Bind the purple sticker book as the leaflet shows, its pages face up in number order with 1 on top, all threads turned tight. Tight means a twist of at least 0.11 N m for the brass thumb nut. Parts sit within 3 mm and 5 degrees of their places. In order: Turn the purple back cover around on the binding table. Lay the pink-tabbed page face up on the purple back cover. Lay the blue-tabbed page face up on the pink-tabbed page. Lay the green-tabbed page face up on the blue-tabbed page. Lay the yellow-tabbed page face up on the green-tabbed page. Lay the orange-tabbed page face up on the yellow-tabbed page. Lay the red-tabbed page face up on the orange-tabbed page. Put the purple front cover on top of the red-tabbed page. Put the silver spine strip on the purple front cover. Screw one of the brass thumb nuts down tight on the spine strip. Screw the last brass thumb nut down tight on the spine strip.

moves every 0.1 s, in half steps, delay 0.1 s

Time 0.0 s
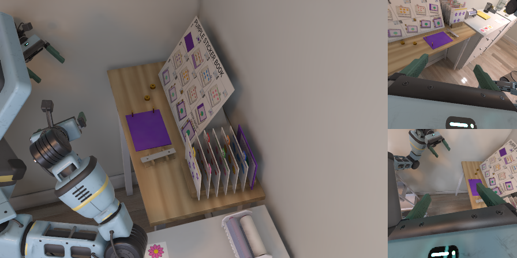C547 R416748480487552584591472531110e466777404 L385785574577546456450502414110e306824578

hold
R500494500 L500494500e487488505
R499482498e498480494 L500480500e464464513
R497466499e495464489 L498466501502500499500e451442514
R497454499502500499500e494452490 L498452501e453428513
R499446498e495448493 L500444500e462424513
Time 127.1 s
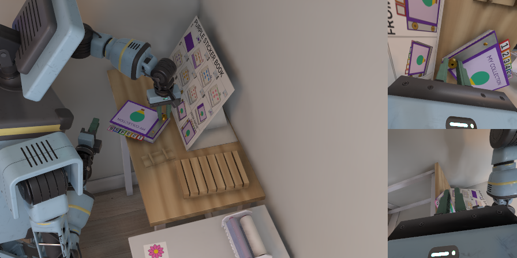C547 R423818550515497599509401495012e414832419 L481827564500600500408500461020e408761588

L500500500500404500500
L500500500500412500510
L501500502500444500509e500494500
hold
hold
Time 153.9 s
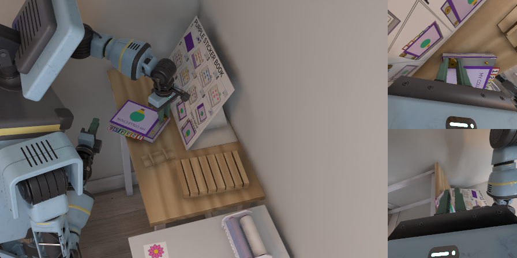C547 R423818550515497599509401495012e414832419 L481827564500600500434500425020e408761588

L500504500500540500500
L500504500500542500500
L500504500500542500500
L500504500500542500500
L500504500500542500500
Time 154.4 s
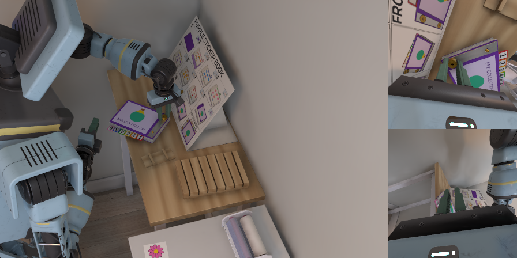C547 R423818550515497599509401495012e414832419 L481827564500600500410500456020e408761588

L500504500501542502500
L500504500501542502500
L500504500500542500500
L500504500498542501500
L500504500498542501500
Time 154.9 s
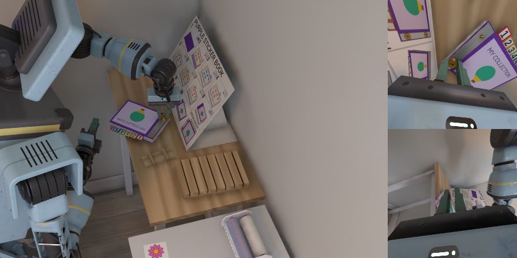C547 R423818550515497599509401495012e414832419 L481827564500600500400500495020e408761588

L500504500500542500500
L500504500500542500500
L500504500500540500500
L500504500501532502500
L500504500501522502500
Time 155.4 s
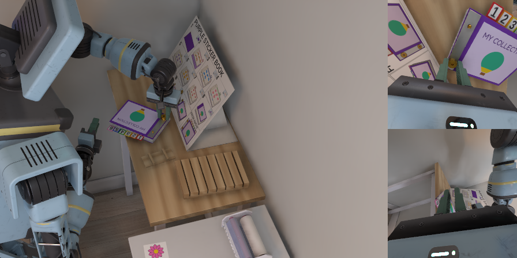C547 R423818550515497599509401495012e414832419 L481827564500600500405500532020e408761588

L500504500500516500500
L500500500500494500500
hold
hold
hold
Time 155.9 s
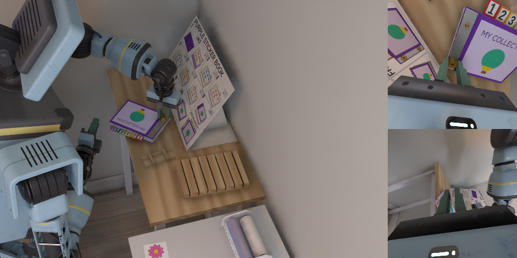C547 R423818550515497599509401495012e414832419 L481827564500600500406500535020e409760588

hold
L500502500500514500500
L500502500500526500500
L500502500500520500500
hold
hold
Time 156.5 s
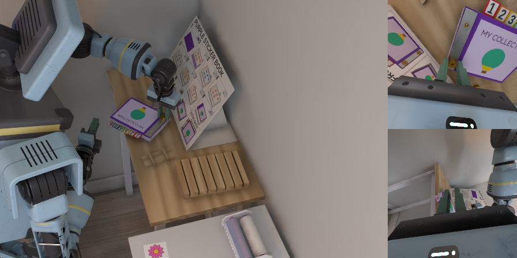C547 R423818550515497599509401495012e414832419 L481827564500600500411500546020e409760588

L500502500500510500500
L500502500500518500500
hold
hold
L500502500500502500500
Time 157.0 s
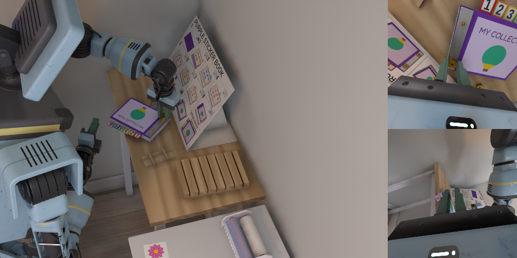C547 R423818550515497599509401495012e414832419 L481827564500600500415500553020e409760588

hold
L500502500500502500518
hold
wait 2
L500498500
L500488500
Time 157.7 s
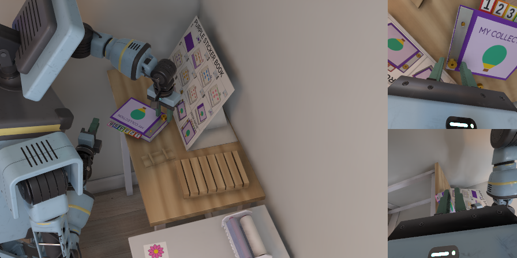C547 R423818550515497599509401495012e414832419 L481828564500600500415500553038e409761588

L500476500500498500500
L500466500500486500500
L500462500500472500500
L501468502499448498500
L499480503499424498500
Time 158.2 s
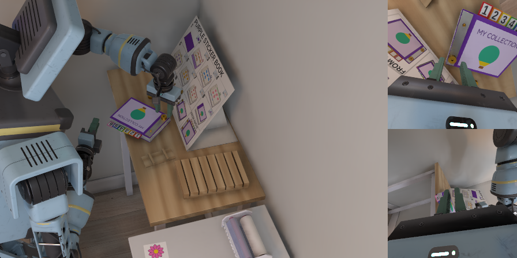C547 R423817550515497599509401495012e414832419 L481821564500600501410500544038e408757589

L498488505500410500500
L497490508499404498500
L496492512499400498500
L493492516499400498500
L489494522500400500500
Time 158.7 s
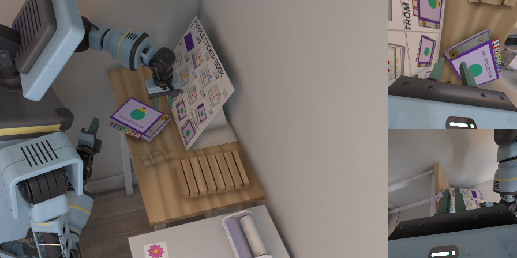C547 R423818550515497599509401495012e414832419 L480817565501600500407501463038e407756591

L487494531500400500500
L484496539500400500500
L480500545500400500500
L475504556499400498500e469496530
L472506563499400498500
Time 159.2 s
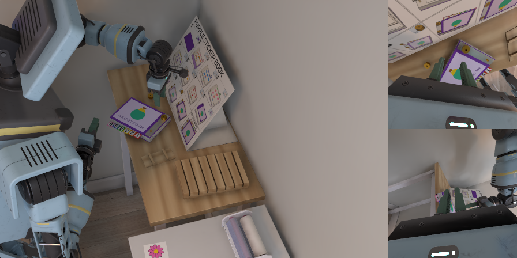C547 R423818550515497599509401495012e414832419 L477816575500600500476500403038e402756596

L468510574500402500500
L467518577500408500500
L472524568500424500500
L478530550500446500500
L486528529500470500500
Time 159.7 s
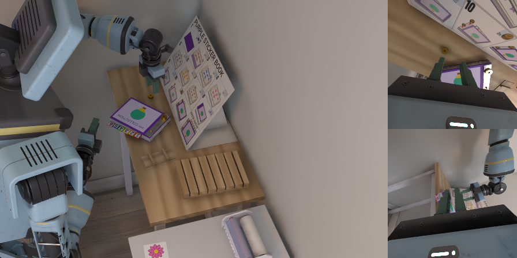C547 R423818550515497599509401495012e414831419 L469820594500600500559500419038e392757604

L494520511500488500500
L499512503
hold
hold
hold
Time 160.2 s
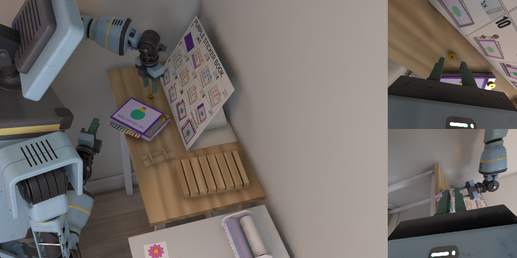C547 R423818550515497599509401495012e414831419 L467824598500600500570500428038e390760605

L500508500500502500497
L501518502
L499530503
L497536503
L498534501
L500526500
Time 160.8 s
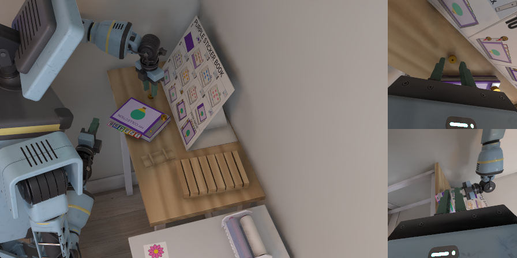C547 R423818550515497599509401495012e414831419 L467830598500600500569500428035e391763604

L500518500
L500512500
hold
hold
L500500500500500500477
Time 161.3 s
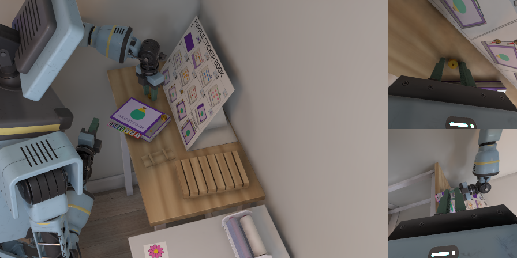C547 R423818550515497599509401495012e414831419 L467835598500600500569500428035e391765604

hold
hold
hold
hold
hold
L500488500
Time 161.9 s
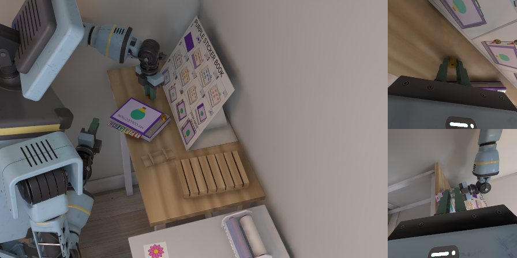C547 R423818550515497599509401495012e414831419 L467835598500600500569500428020e391765604

L499472498500498500500
L501450493500492500500
L502438480499482503500
L506438452497462503500
L511448422496442506500
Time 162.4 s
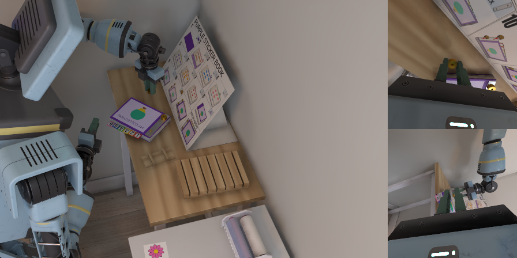C547 R423818550515497599509401495012e414831419 L467825596500600499574500433020e391760605

L514466397496432506500
L516484381498426505500e538492471
L513496375501424502500
L513502375503426501500
L511510385504432498500
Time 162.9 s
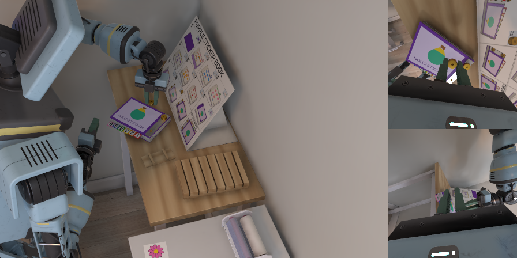C547 R423818550515497599509401495012e414832419 L470817568497600496599503490020e399757598

L509518397506440498500
L506520426505454496500
L503520455503472497500
L501514480
L500506496500496500500
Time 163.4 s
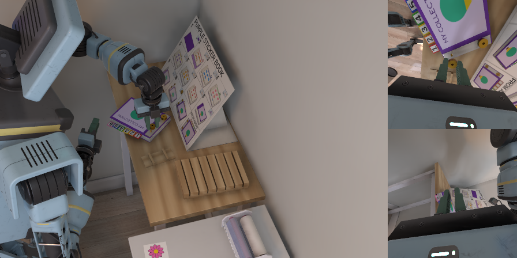C547 R423818550515497599509401495012e414832419 L472821544500600500593500537020e408760589

hold
hold
L497500503
L495502509
L493506516
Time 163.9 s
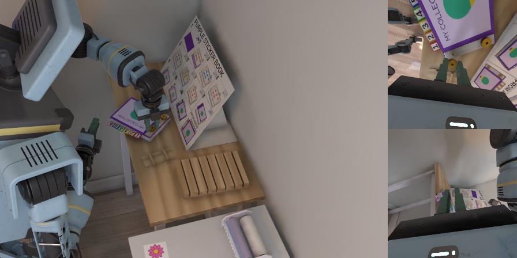C547 R423818550515497599509401495012e414832419 L471822544500600500592500539020e408761588

L491508519
L493508514
L496510506
L500510500
L501510497
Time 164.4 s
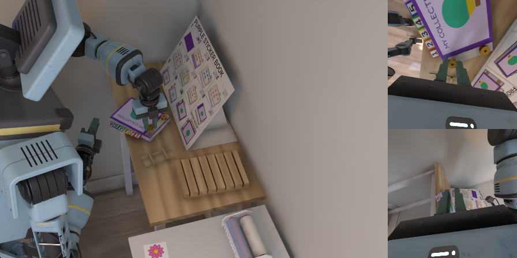C547 R423818550515497599509401495012e414832419 L470824547500600500592500539020e406762591

L501510497
L501508497
L501506497
hold
L500502500
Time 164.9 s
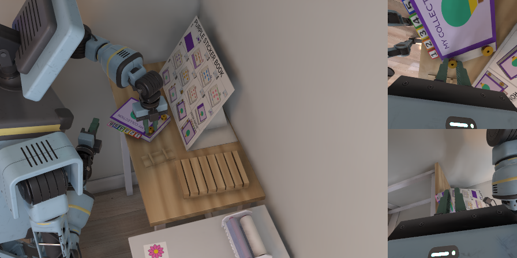C547 R423818550515497599509401495012e414832419 L470826547500600500592500539020e406763590

L500500500
hold
hold
L500498500502544499500
L500498500502586499500
L499500498500602500500
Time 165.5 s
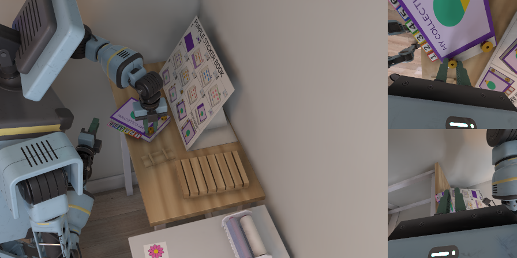C547 R423818550515497599509401495012e414832419 L470827547500600500599500517020e406763590

L499500498500602500500
L499500498500604500500
L500502500501602502500
L500502500501602502500
L500502500501604502500
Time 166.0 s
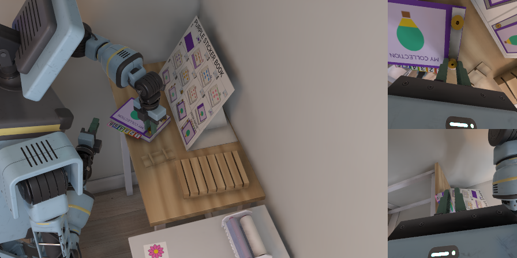C547 R423818550515497599509401495012e414832419 L470827546500600500570500428020e407761590

L499502498500604500500e504488498
L499502498500602500500
L499502498501602502500
L498502501501602502500
L498502501501604502500
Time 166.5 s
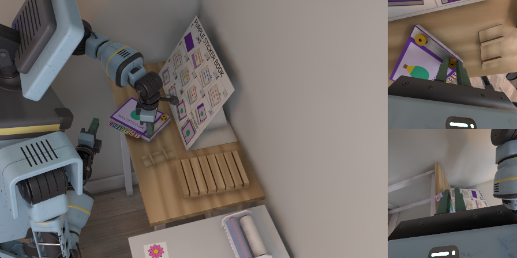C547 R423818550515497599509401495012e414831419 L470827546500600500480500402020e407759590

L498502501501604502500
L498502501501602502500
L498502501501602502500
L498502501501604502500
L498502501501602502500
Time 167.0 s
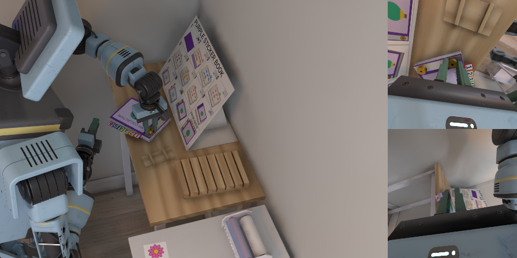C547 R423818550515497599509401495012e414831419 L470827547501600500408501462020e407758590

L498502501501602502500
L499502503501602502500
L501502502499604503500
L501502502501604502500
L501502502501602502500
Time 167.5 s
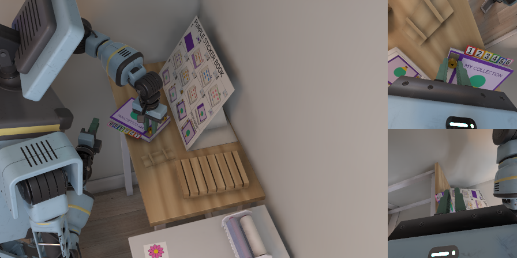C547 R423818550515497599509401495012e414831419 L470827546500600499417501555020e407758590

L501502502501602502500
L501502502501602502500
L501502502502604499500
L501502502502604499500
L501502502503596501500
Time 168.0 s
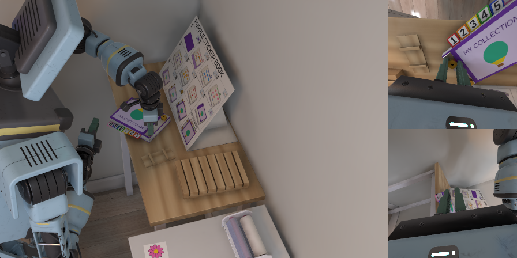C547 R423818550515497599509401495012e414831419 L470827546501600500499500600020e407757590

L501502502501560502500
hold
hold
L501502502502500499490
hold
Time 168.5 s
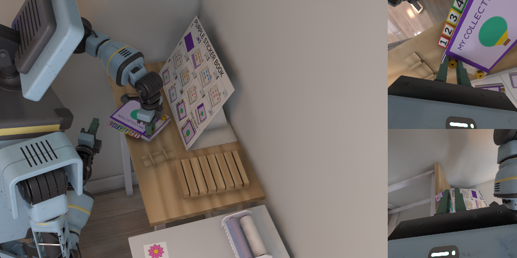C547 R423818550515497599509401495012e414831419 L470827546500600500535500594020e407757590

L500500500500500500500
hold
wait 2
L501500502500454500510
L501502502500410500509
L501502502499394498500
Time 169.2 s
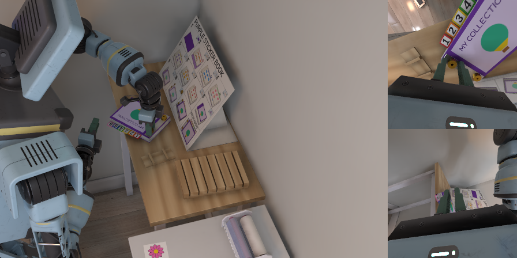C547 R423818550515497599509401495012e414831419 L470827547500600500512500599030e407757590

L500500500499394498500
L500498500500396500500
L500500500500396500500
L500500500500394500500
L498500501500394500500
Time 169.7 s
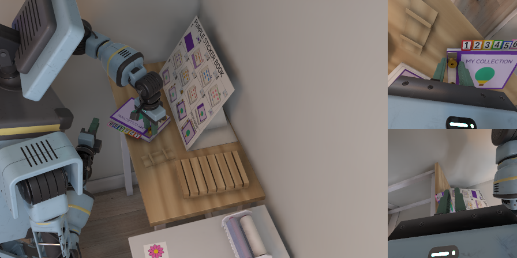C547 R423818550515497599509401495012e414831419 L470827547500600500423500564029e407759590

L498498501499394498500e499496503
L500500500499396498500
L500500500500394500500
L500500500500394500500
L500500500502396499500
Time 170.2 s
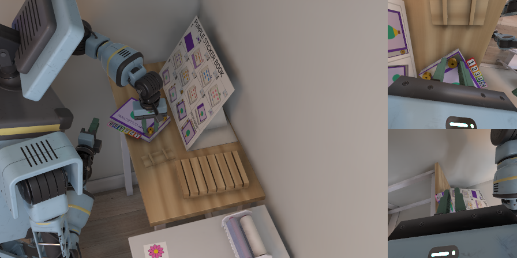C547 R423818550515497599509401495012e414831419 L470827547500600500405500470029e407759590

L500500500502394499500
L499500498499394498500
L500500500499396498500
L500502500500396500500
L500500500500394500500
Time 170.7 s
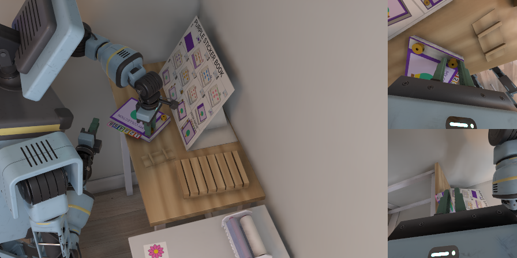C547 R423818550515497599509401495012e414831419 L470827547500600500473500404029e406761590

L500500500499394498500
L500500500499394498500e497500503
L500502500500394500500
L500500500500396500500
L500500500500396500500
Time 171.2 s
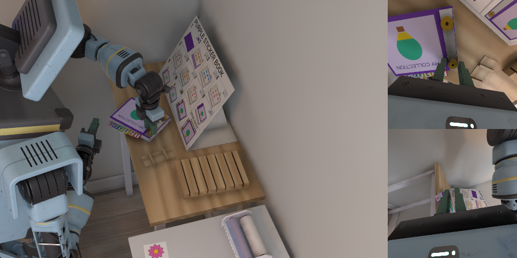C547 R423818550515497599509401495012e414832419 L470827547500600500567500426029e406763590

L500500500500396500500
L500500500500394500500
L500500500500394500500
L500500500500394500500
L498500501502410499482
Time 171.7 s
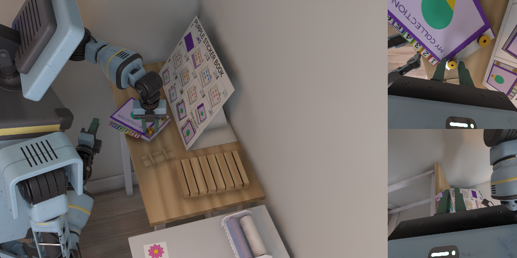C547 R423818550515497599509401495012e414832419 L470827547500600499599500516029e406766590

L500500500502484499500
L500500500500562500500
L500500500498598501500
L500500500501606502500
L500500500501606502500
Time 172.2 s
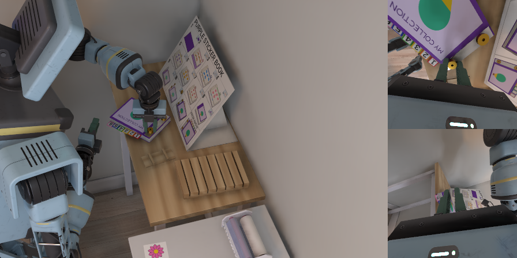C547 R423818550515497599509401495012e414832419 L470827547500600500600500491020e405766590

L500500500501606502500e503484501
L498500501501606502500
L498500501501602502500
L498500501501576502500
L500500500500548500500
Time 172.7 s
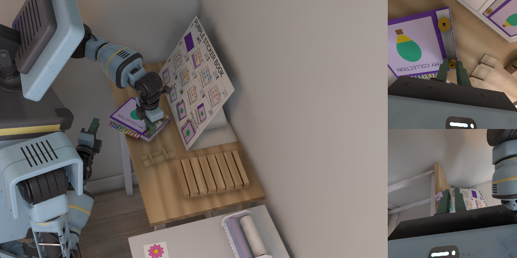C547 R423818550515497599509401495012e414832419 L470827547500600500549500413020e406763590

L500500500500536500500
L500500500500534500500
L500500500500536500500
L501500502501540502500
L501500502501564502500
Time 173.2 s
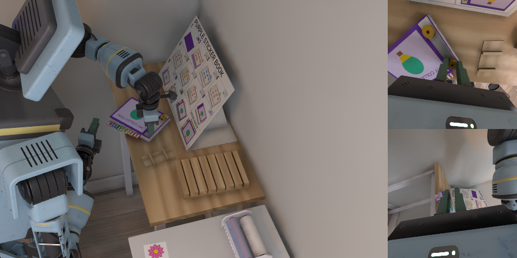C547 R423818550515497599509401495012e414832419 L470827547500600500515500401020e406762590

L501500502500590500500
L501500502500602500500
L499500503500604500500
L498500501500604500500
L500500500501606502500
